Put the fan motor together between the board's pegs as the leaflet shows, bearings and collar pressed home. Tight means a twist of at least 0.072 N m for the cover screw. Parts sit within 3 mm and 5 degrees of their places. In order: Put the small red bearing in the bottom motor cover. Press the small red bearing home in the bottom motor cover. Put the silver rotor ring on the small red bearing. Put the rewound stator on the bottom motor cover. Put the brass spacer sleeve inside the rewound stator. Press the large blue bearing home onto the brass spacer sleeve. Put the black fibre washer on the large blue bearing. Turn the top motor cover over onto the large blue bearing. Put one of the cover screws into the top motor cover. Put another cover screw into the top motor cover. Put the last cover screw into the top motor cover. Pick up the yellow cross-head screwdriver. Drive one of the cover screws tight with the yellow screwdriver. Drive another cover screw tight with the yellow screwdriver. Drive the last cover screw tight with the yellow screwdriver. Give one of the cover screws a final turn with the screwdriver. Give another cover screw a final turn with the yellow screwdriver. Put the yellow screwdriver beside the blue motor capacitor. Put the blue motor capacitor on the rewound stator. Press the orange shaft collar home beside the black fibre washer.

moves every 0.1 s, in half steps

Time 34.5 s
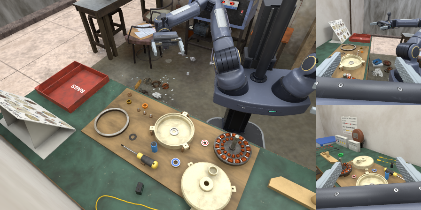C549 R504627433514507401402491485110e565611524 L612621355414507550550502586110e695583388

R502498501 L502500501
R502494501 L502494501
R502480501e500482500 L502480501e500482500
R502464501e500464500 L500462500e500464500
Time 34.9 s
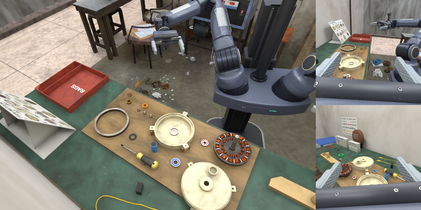C549 R504624433514507401401491485110e566610524 L612618355414507550550502586110e695581388

R500450500e500452500 L500450500e500454500
R500446500e501452498 L502446501e501454503
R502450501e501454498 L502450501e501456503
R502458501e500458500 L502458501e500458500
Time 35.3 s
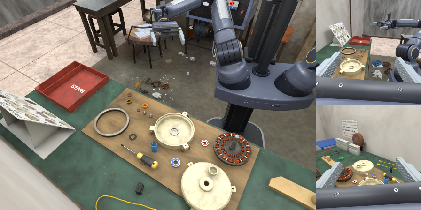C549 R504613433514507401402491485110e566600524 L612608355414507550550502586110e695572389

R502472501e498466503 L502474501e499462494
hold
hold
hold
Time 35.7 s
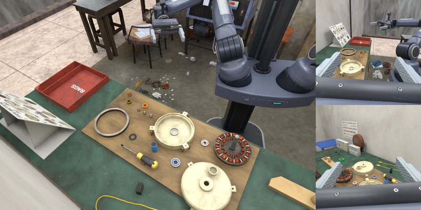C549 R504611433514507401402491485110e565596524 L612606355414507550550502586110e694567388

hold
hold
B500498498
B501490491
R500500500 B501477479
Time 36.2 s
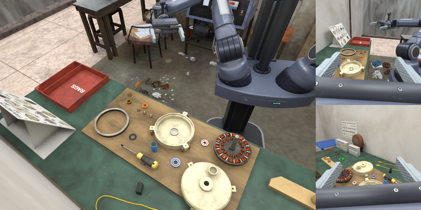C549 R503611434513507401401491486110e565596525 L610606355414507551551502586110e693567387

B501463466
B501452457
B501442448
B500436443
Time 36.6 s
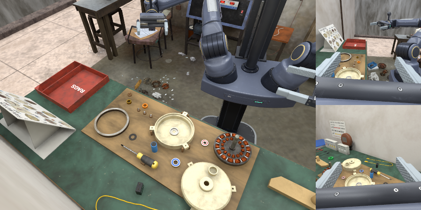C549 R483611452501507400400491498110e555596536 L580606362421507560561502579110e666567384

B500435441
L501498503 B500436442
B501442447
B501449454
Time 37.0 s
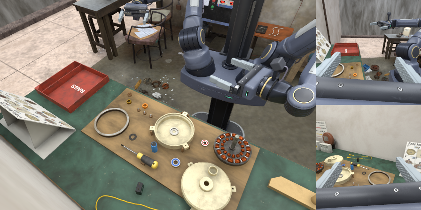C549 R458611483485507401401491514110e544596553 L539606378432507573573502568110e628567385

B501460464
B501472474
B501487488
hold
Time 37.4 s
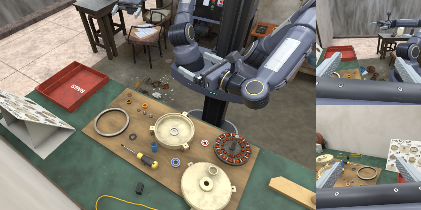C549 R449611499477507403403491522110e541596562 L521606388438507578578502562110e611567388

hold
hold
hold
hold
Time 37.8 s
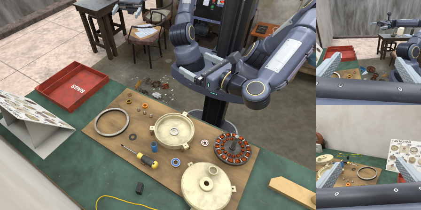C549 R450611499477507403403491522110e540596562 L522606387438507578578502562110e611567388

hold
hold
E505500
E526500
E558501
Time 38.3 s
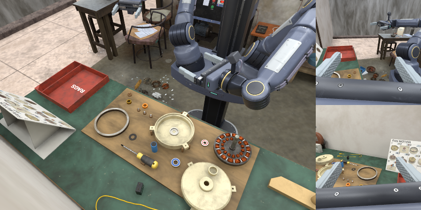C549 R450611499477507403403491522110e540596562 L522606387438507578578502562110e611567388

E593501
E618502
E627502
E619502
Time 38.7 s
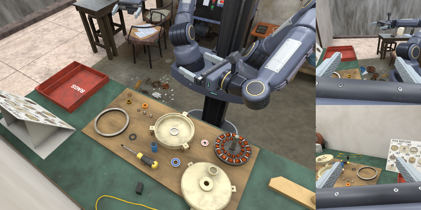C549 R450611499477507403403491522110e540596562 L522606387438507578578502562110e611567388

E593501
E557501
hold
hold
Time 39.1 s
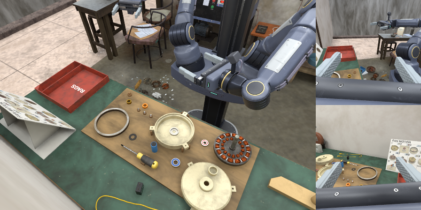C549 R450611499477507403403491522110e540596562 L522606387438507578578502562110e611567388

hold
hold
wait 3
R499496498501500502500
R495490493503502505500
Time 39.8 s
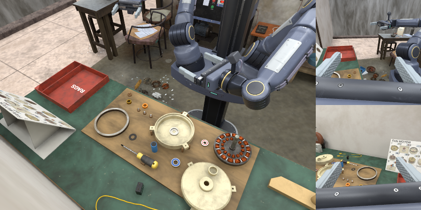C549 R449611498477507403403490522110e540596562 L522606387438507578578502562110e611567388

R492482484504504509500e499484491
R487476477506504513500e495474486
R481468469510506518500e492468481
R476462458512506521500e490462475
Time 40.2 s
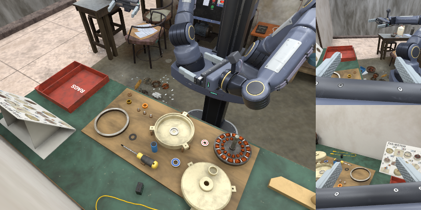C549 R446605493473510404405478525110e539591559 L522606387438507578578502562110e611567388

R473458446514508524500e489456469
R470458435515508529500e485452464
R470458424517506532500e481446457
R469462412519506531500e476444451
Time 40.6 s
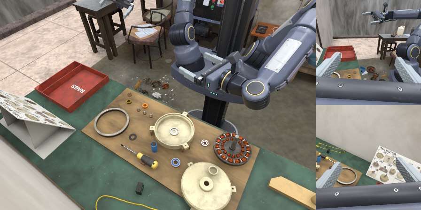C549 R439597478466515407413457525110e536581552 L522606387438507578578502562110e611567388

R467470399521506531500e472442444
R469484390523504530500e467444440
R471498379525504529500e458444434
R475516374526502528500e453448431
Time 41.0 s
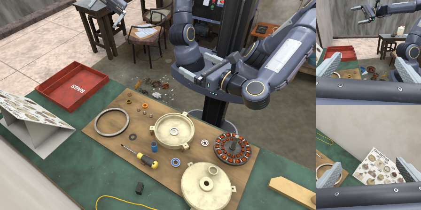C549 R432595455459523412425436518110e529569539 L522606387438507578578502562110e611567388

R480536368527500525500e444452425
R486556366529500521500e437458422
R493578369531498517500e429466420
R504598378533498514500e423474419
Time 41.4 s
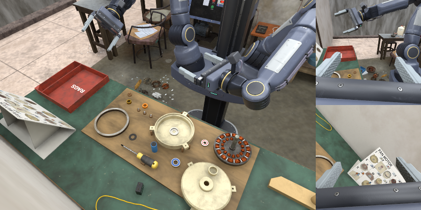C549 R429608427456536418435424501110e515560523 L522606387438507578578502563110e611567388

R512610393532498507500e420486421
R520620404532500500500e415494425
R524616421529504492500e415506432
R527608433524512486500e416514437
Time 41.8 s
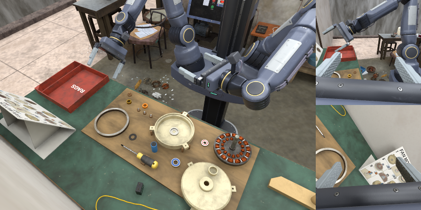C549 R433632408456554428434426485110e498558507 L522606387438507578578502563110e611567388

R523594445515520480500e417522445
R526582456512526472500e420528453
R520564465506532469500e425532461
R521548474502536467500e431536470
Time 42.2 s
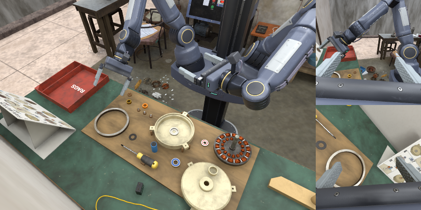C549 R437648399455567441419442496110e482564497 L522606387438507578578502562110e611567388

R520540479501540466500e433540476
R521532488501540466500e437542482
R524526493498538465500e441544487
R528520498499536467500e444546492
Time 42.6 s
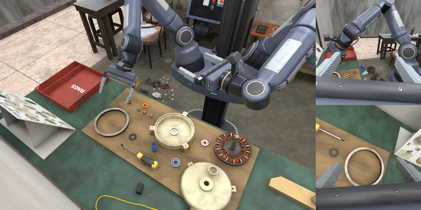C549 R442655396459578454409464521110e469572494 L522606387438507578578502562110e611567388

R528516502502536467500e448546494
R529510507502532467500e454546497
R527506511501530470500e460544501
R523502513501526473500e463542503
